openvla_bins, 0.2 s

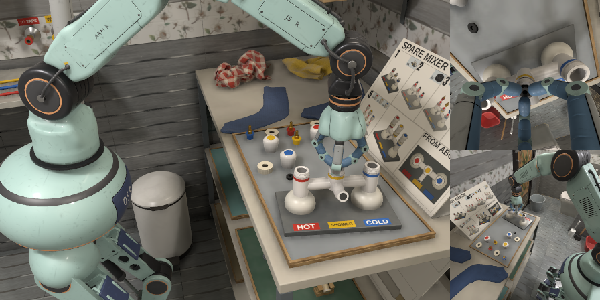R 241 38 873, 6 84 55, 68 37 -64, 13, tips 0 -14 133, 13 7 132, -13 7 132. Base. Camera 645, -6 -84 -54

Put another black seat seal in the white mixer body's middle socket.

128 128 128 128 128 128 18 128 127 128 128 128 128 128 128 128 128 128 128
